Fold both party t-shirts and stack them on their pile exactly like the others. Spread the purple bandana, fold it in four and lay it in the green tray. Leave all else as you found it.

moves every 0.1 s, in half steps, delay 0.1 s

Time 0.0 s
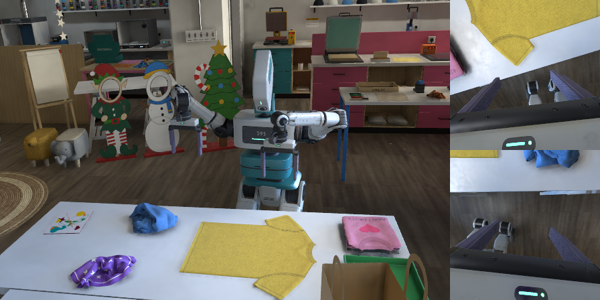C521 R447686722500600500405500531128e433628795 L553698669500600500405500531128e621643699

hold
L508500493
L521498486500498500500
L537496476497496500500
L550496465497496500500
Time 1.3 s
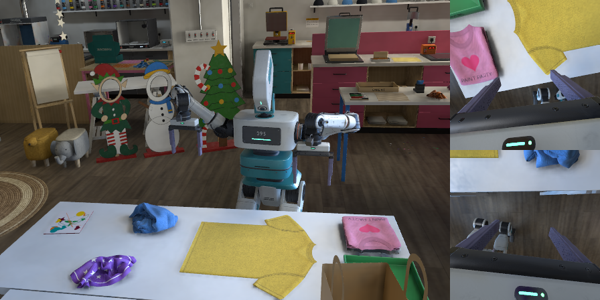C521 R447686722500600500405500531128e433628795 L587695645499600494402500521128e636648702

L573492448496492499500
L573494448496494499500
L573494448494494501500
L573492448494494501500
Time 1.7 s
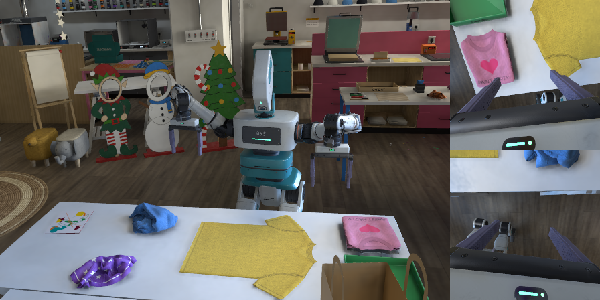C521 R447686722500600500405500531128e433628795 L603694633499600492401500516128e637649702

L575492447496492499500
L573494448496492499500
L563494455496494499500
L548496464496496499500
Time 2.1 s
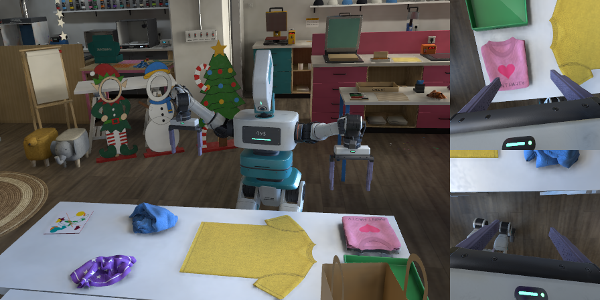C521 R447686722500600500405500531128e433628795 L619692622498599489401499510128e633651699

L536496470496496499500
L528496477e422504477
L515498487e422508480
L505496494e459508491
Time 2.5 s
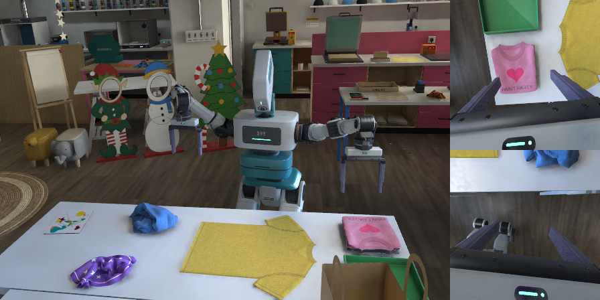C521 R447686722500600500405500531128e433628795 L627692616498599487400499508128e620652695

Le488504499
hold
hold
Le488504499
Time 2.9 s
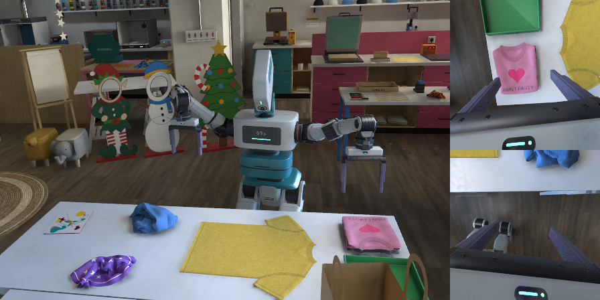C521 R447686722500600500405500531128e433628795 L627691616499599487400500508128e615653693

B502500495
B506500484
B511500471
R497502500 L496500499e503500502 B516499459
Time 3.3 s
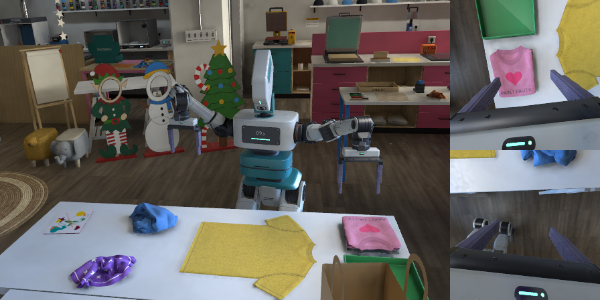C521 R444686723500600500406500534128e433628796 L621691612498599487401500511128e611653691

L496500499e506498505 B521499449
R499500502 Le508496503 B524499440
L497500498 B527499433
R499500502 B528498429
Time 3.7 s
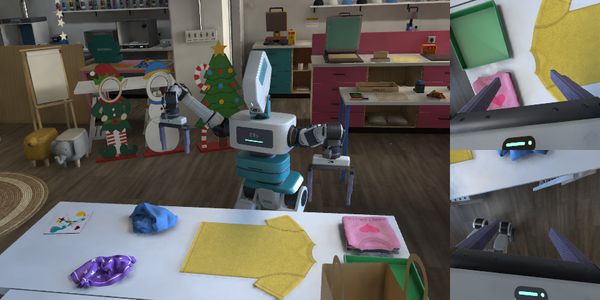C521 R430686734500600500413500549128e431628807 L585692594496599487404500528128e593652675

Le509498502 B529498426
B529498426
B528498429
B526498434
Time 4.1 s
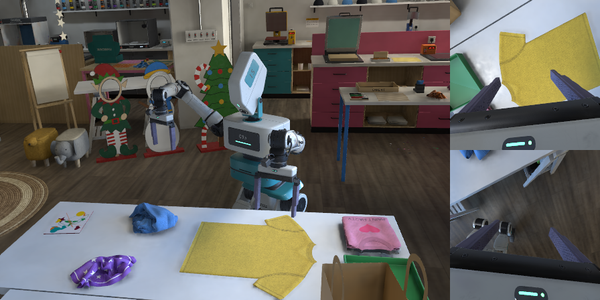C521 R413686751500600500426500567128e431628822 L533691580494599489413500549128e560652657

B523498441
B520499450
R501498498 Le493504502 B515500460
L502500497 B511500472
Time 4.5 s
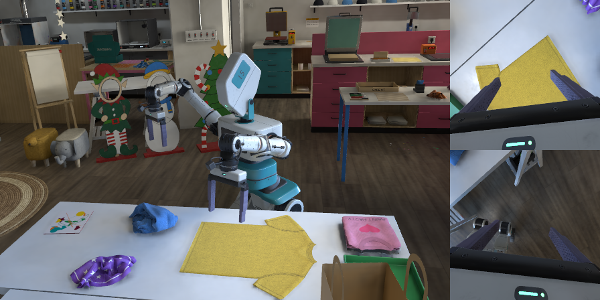C521 R404686767500600500439500579128e433628834 L492691577492599490422500563128e530652648

L504498498e492508504 B506500484
R501500498 L504498498e487510507 B502500497
Le493504505 B502500510
B506500521
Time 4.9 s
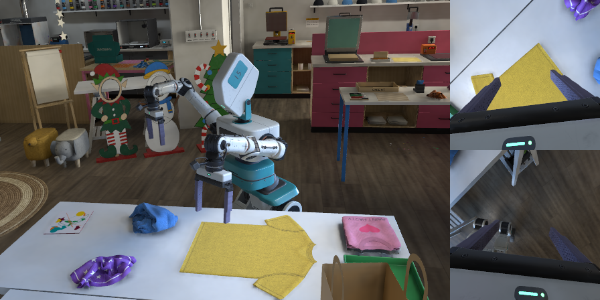C521 R402686770500600500442500581128e435628837 L484691577491599490425500566128e519653647

B511500532
R498502496 L501502498 B514500542
B517501551
L503500500 B519501558
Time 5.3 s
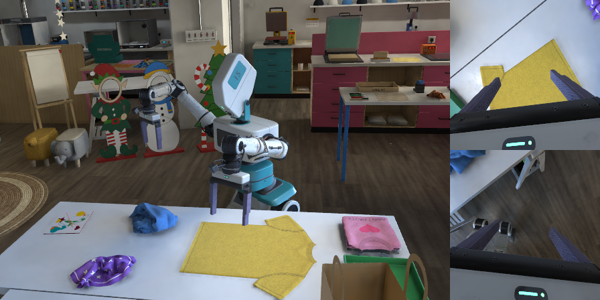C521 R398687752500600500433500574128e425628825 L501691570492599489418500557128e527653644

B521501565
L503500500 B522501570
R501498498 B524502574
L502502501500498500500 B524502576
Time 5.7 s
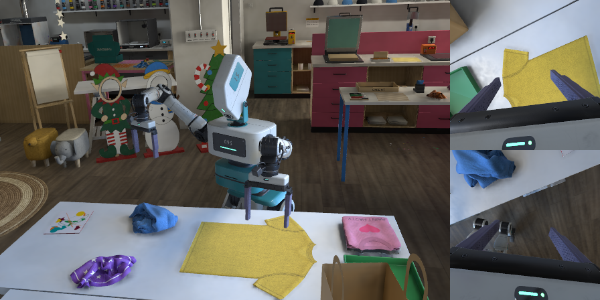C521 R397686719500600500419500559128e409628797 L535691562495599488408500539128e544653640

L500502500 B524502577
B524502575
B523502572
B521501567
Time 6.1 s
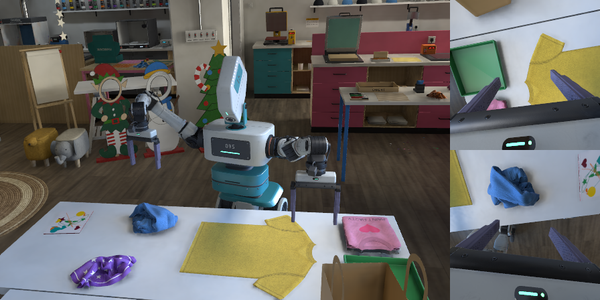C521 R404686682500600500408500539128e397628761 L575691562498599487401500516128e565654639

B519501561
R499500502 L499498502 B517501553
L497500500 B514501545
B511500535
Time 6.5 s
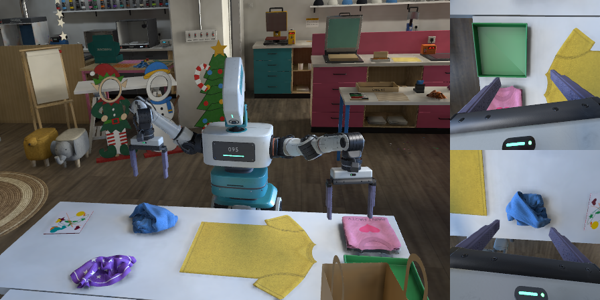C521 R415686655500600500402500521128e394628730 L605691568500599487400500498128e582654642

R499500502 B508500524
L497498500 B504500513
R498500503 L497500498
L497500500498502499500
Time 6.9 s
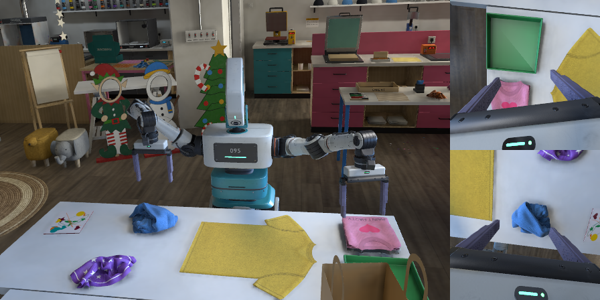C521 R420686646500600500401500515128e395628717 L615692571501599487400500491128e589654645

Le499500502
Le500496500
Le501496498
Le501498498
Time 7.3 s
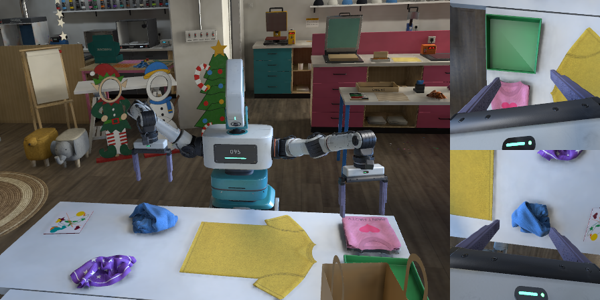C521 R420686647500600500401500515128e395629717 L615691571501599486400500492128e589653645

L501500498e501498496
hold
hold
hold
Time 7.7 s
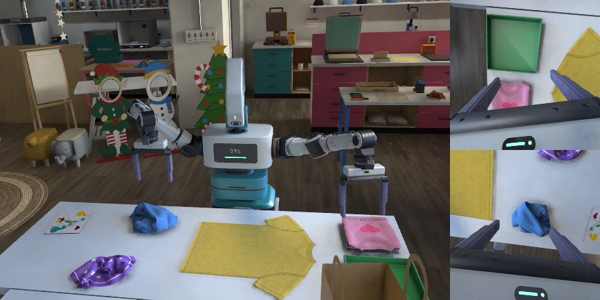C521 R420686647500600500401500515128e395628717 L615691571501599486400500492128e589653645

hold
R499498502
R493496502498504499500
R488496506497506498500 L500500500
R483494509497508498500
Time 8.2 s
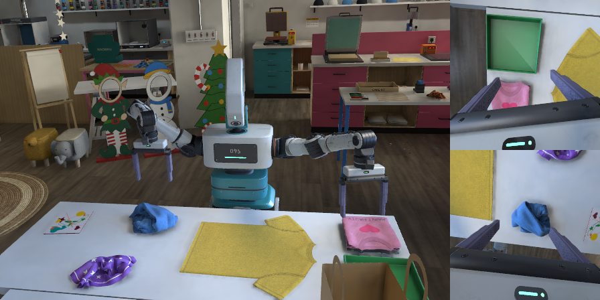C521 R419686647500600500401500516128e394629718 L615691571501599486400500492128e588653645

R480492512497510498500e492502527
R477492513495512496500e491502531
R475492516494514495500e486508537
R472492519492516494500e484512540
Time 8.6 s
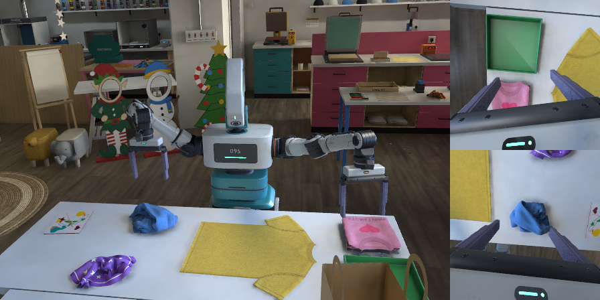C521 R415684650503600496403504524128e392630723 L615691571501599486400500492128e588653645

R471494521493518492500e481518544
R470496522493520489500e481522544
R472498523491520488500e479526547
R476500524491518488500e477532546
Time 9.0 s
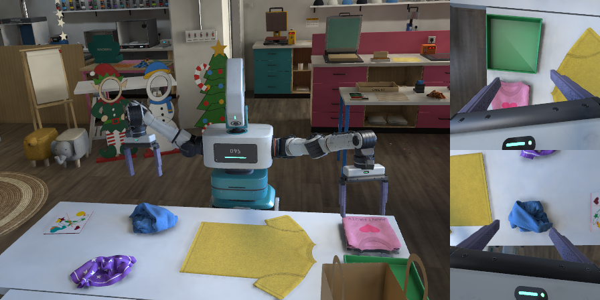C521 R409683654508599490408512536128e388634733 L615691571501599486400500492128e589653645

R480504522491518485500e478538544
R484508520492518481500e478544541
R491510521493516479500e478550538
R499512517493514479500e478554531
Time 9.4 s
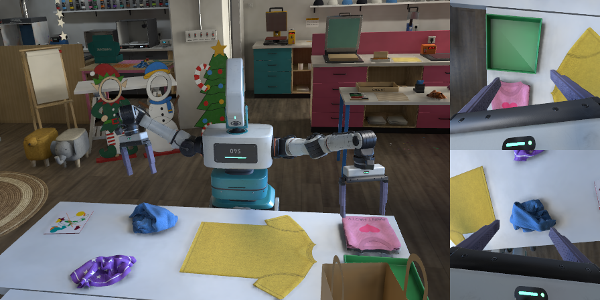C521 R404684659518596480416526548128e383643744 L615691571501599486400500492128e588653645

R506514512493512479500e479558524
R515516507494510478500e478562516
R524518501494506475500e479564507
R534516496494502475500e481566498
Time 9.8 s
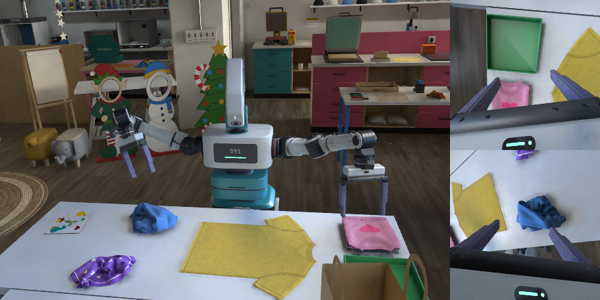C521 R405687662532591472427542554128e378656749 L615691571501599486400500492128e588653645

R542514492494500478500e483564486
R547514489496496479500e482562478
R551514487499492479500e484560465
R554516484502490481500e489556453
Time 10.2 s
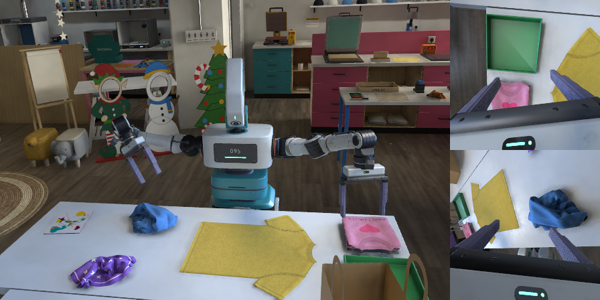C521 R414690660547582468435557551128e374671747 L615691571501599486400500492128e588653645

R557516479503486487500e493550444
R563512478501484488500e497540436
R574508477502480491500e501532424
R576508481502480497500e505518422
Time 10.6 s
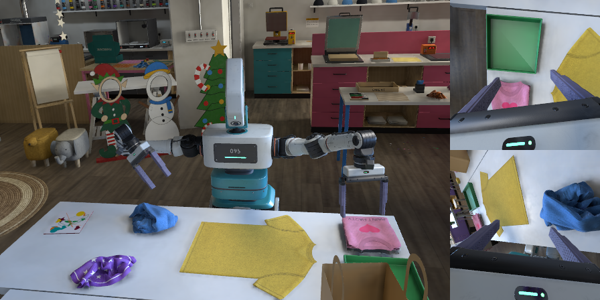C521 R427693656559576475438564546128e372682735 L615691571501599486400500492128e588653645

R575502485503480502500e508502425
R574500490502478507500e514490424
R570500491500478510500e515482428
R566502496500480513500e520474432
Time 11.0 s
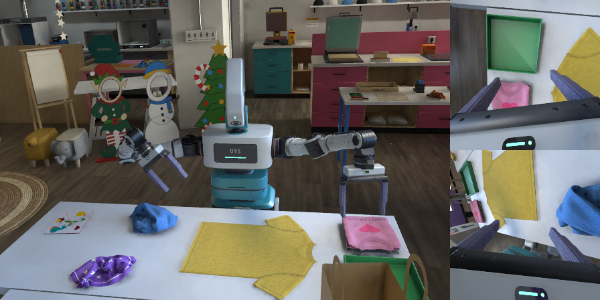C521 R444694652561578487430562537128e374683717 L615691571501599486400500492128e588653645

R561502500500482516500e522464436
R556502500500484520500e524456440
R547504501498486522500e528450448
R540506504499488524500e527446455
